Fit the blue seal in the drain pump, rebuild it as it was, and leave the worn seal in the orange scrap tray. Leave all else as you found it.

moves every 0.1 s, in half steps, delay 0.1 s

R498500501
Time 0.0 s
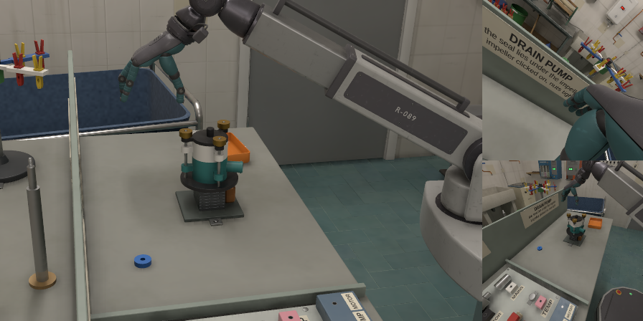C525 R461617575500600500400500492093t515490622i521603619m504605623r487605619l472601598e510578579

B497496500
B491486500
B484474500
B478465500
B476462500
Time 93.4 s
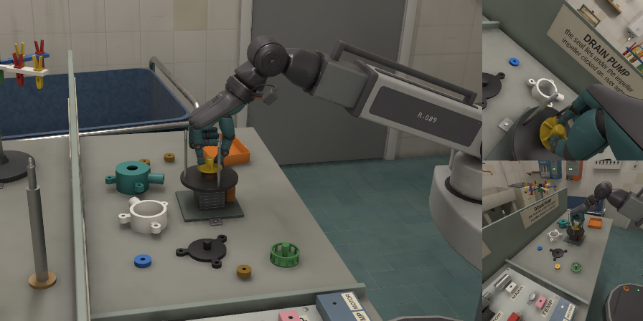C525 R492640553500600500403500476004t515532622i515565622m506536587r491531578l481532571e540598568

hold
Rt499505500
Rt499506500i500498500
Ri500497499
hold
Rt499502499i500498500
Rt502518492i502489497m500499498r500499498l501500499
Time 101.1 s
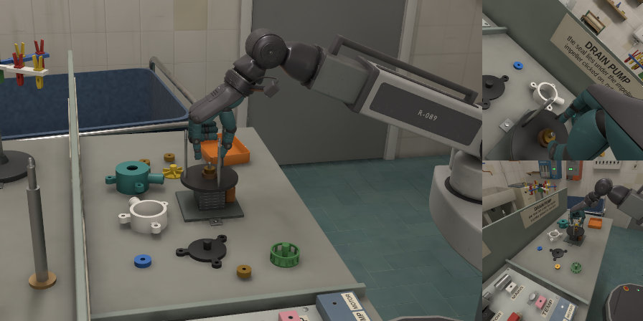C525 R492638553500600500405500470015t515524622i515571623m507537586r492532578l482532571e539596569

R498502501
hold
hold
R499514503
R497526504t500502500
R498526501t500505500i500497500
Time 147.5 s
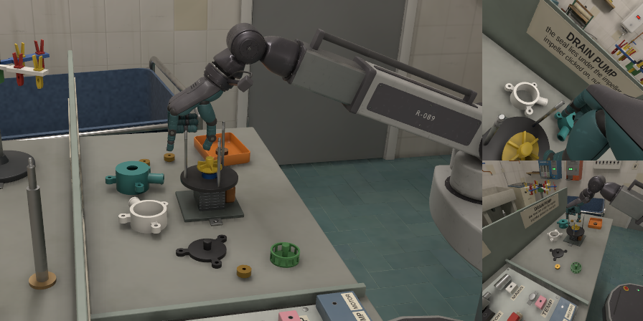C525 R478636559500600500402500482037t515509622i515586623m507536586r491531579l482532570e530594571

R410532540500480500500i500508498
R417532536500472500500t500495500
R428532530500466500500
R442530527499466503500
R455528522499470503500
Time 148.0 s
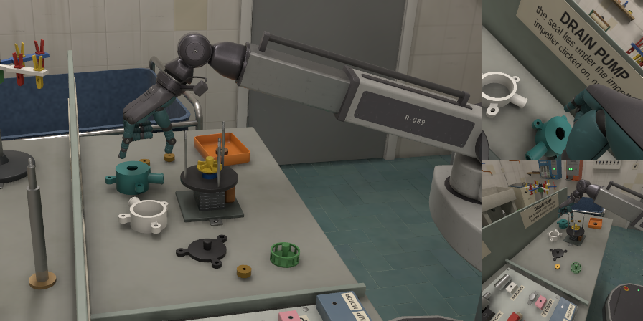C525 R457645568501600500408501460052t515499622i515596621m507536586r491531579l482532570e506599582

R469524515498476501500
R481518508500484500500
R491510505500492500500
hold
R500500500
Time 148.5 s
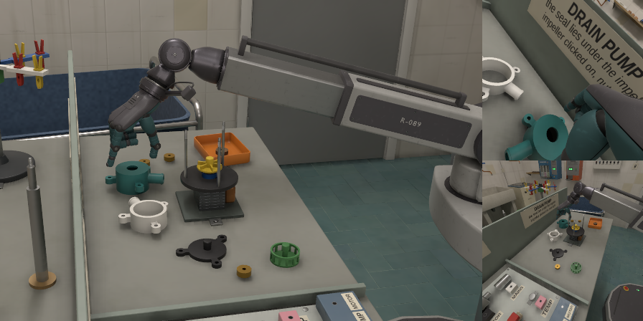C525 R451649570500600500416500445052t515498622i515596621m507536586r491531579l482532570e496604589

hold
R500502500
R499516503
R499530503t500502500i500498500
R498532501t500505500i500495501
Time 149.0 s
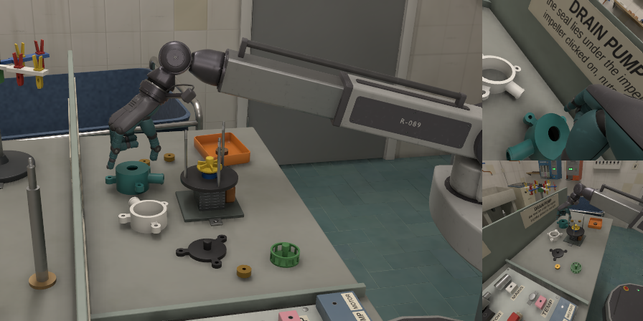C525 R451652570500600500416500446052t515498622i515596621m507536586r491531579l482532570e496605589

R498524501t500508500i500492502
R500514500t501510500
Rt500510500i500493501
Rt500499500i500501500
Rt500506500i500490501m500500499r500500498l501500499
Rt501516499i501479501m500499496r501499496l501499496
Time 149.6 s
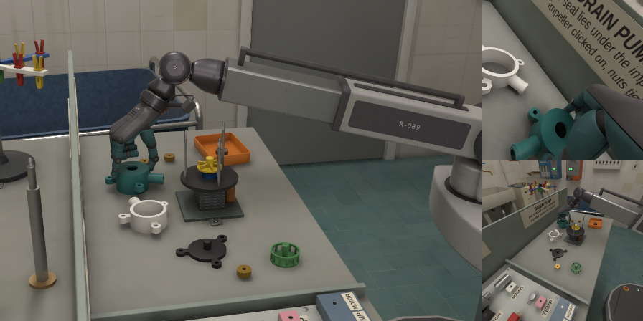C525 R451656570500600500416500446040t515507622i515589622m507536586r491531579l482532570e496610589

Rt502526497i502471499m500498496l502499496
R499500503t502527497m500498496r500499496l502499496
Rt502531495i502472498m500498496r500499496l502500496
Rm500499496r500499496l501499496
Rm500499496r500499496l501499496
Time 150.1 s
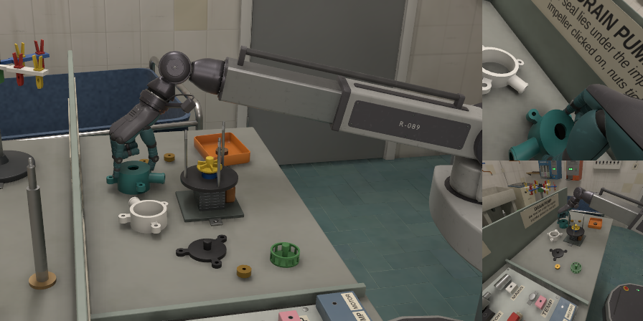C525 R451656570500600500416500446038t515506622i515584623m507534581r492530574l483531565e496610589

R500498500t502529495m500499496r500499496l501499496
R500484500m500499496r500499496
R500464500t502529495m500499496r500499496l500500498
R506440499t502530495m500499496r500499496l500501498
R511422496
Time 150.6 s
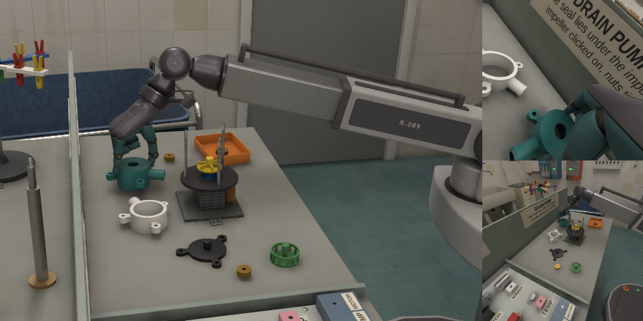C525 R451652570500600500416500446037t515507622i515585623m507532575r492529569l484530559e496607589

R522410490m500500497r500500496l500501499
R531406485500502500500
R542408481
R550412479m500501498r500500497
R558420477
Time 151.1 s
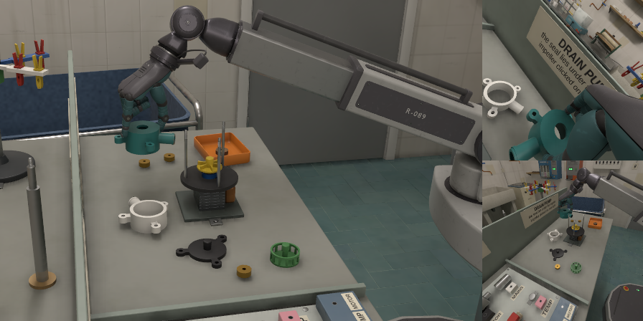C525 R458629567500600500416500446036t515507622i515585623m507532571r492528565l483531557e503587586

R565428473
R572436470
R576446468500502500500
R578464467
R576482468
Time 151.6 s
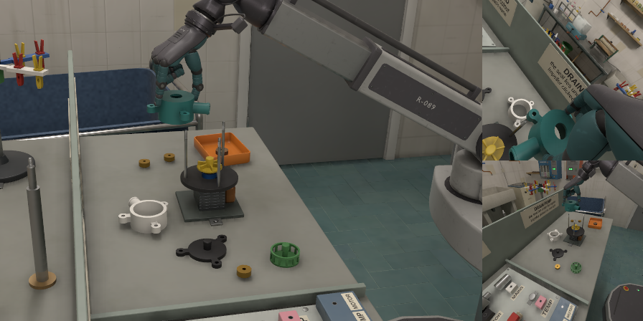C525 R476610559499600500415500447037t515507622i515585623m507533570r492528564l483531557e520572579

R561504474
R544524480499500498500
R526536490
R511536496
R502522499
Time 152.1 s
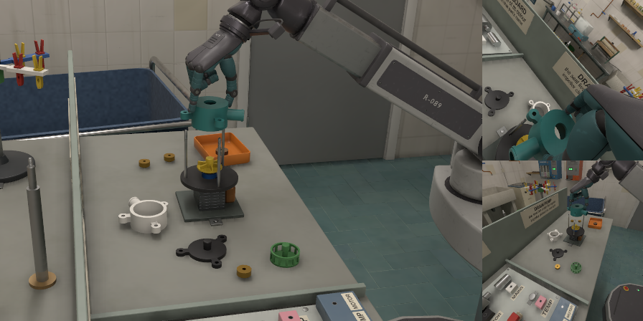C525 R491613553500600500415500448037t515507622i515585623m507533570r492528564l483531557e534574574

hold
hold
hold
hold
R496502502499502498500
R496508500499504498500
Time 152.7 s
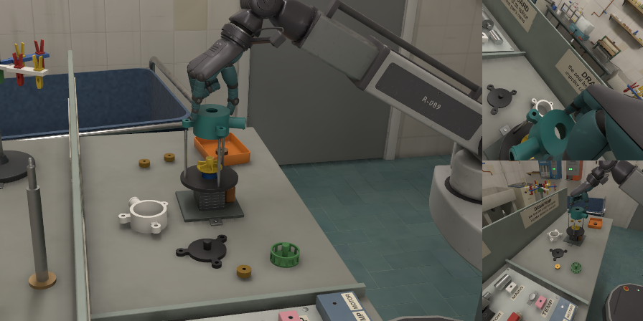C525 R492615552500600500415500448037t515507622i515585623m507533570r492528564l483531557e535577574

R496514500
R498520501
R499522503
R498520501
R498520501
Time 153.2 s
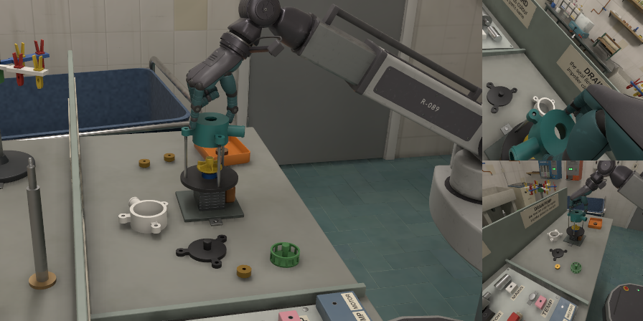C525 R491620552501600500414500449037t515507622i515585623m507533570r492528564l483531557e535580573

R498520501t501530495i503472498r500501498
R499514503
hold
hold
hold
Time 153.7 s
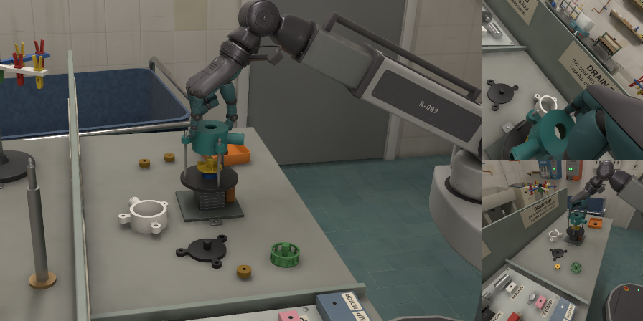C525 R491624552501600500414500449037t514507622i516585623m507533570r492529564l483531557e535584573

R498512501
R498526501
R498542501
R498550501
R498546501
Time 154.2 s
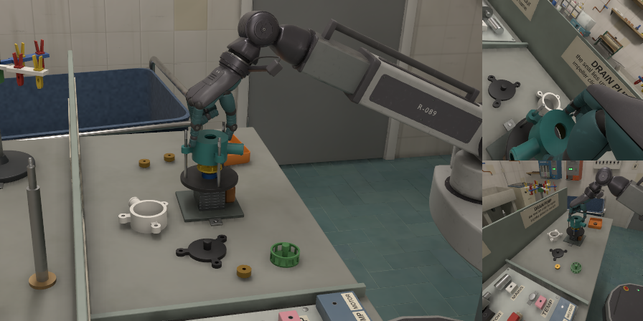C525 R491630552501600500414500449037t514507622i516585623m507533570r492529564l483531557e535589573

R498538501
R498526501
R498518501t502522497i501479499
R498510501t500508500i500493501r500500499l501500500
R498504501t500499500i500501500r500500501l501500500
